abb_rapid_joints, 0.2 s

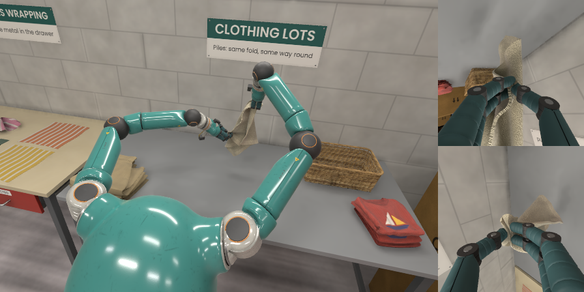R joints 145 63 -74 71 -93 85 39, 680 -191 416, 66 9 -75, -75 0 -66, 2, tips 0 -13 146, 12 6 144, -12 7 145. L joints 128 48 -79 86 -105 45 106, 680 -76 239, 61 -55 -57, 78 55 30, 0, tips 0 6 146, 12 -1 146, -12 -6 147. Torso joints 362. Base. Camera -377 -259 828, 84 18 -52, 23 -97 4
T_ROB_R: MoveAbsJ [144.7,63.5,-73.7,70.7,-92.6,85.0,38.6], vmax, fine, tool0;
T_ROB_R: g_MoveTo 2.4;
T_ROB_R: Set_thumb [0.0,-13.0,146.1];
T_ROB_R: Set_index [11.5,6.3,144.3];
T_ROB_R: Set_middle [-11.5,6.8,145.4];
T_ROB_L: MoveAbsJ [128.4,48.2,-79.3,86.5,-104.7,44.5,105.6], vmax, fine, tool0;
T_ROB_L: g_MoveTo 0.0;
T_ROB_L: Set_thumb [0.0,6.3,145.7];
T_ROB_L: Set_index [11.5,-0.8,145.6];
T_ROB_L: Set_middle [-11.5,-5.8,147.3];
Set_torso [362.0];
Set_base [0.0,0.0,0.0];

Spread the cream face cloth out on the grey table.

T_ROB_R: MoveAbsJ [143.5,63.7,-73.6,69.8,-92.7,83.6,37.3], vmax, fine, tool0;
T_ROB_R: g_MoveTo 0.0;
T_ROB_R: Set_thumb [0.0,14.3,130.8];
T_ROB_R: Set_index [11.5,-9.1,136.5];
T_ROB_R: Set_middle [-11.5,-12.3,136.1];
T_ROB_L: MoveAbsJ [130.3,48.4,-79.8,83.5,-100.4,48.3,96.8], vmax, fine, tool0;
T_ROB_L: Set_thumb [0.0,-20.5,128.6];
T_ROB_L: Set_index [11.5,17.3,135.2];
T_ROB_L: Set_middle [-11.5,17.2,134.9];
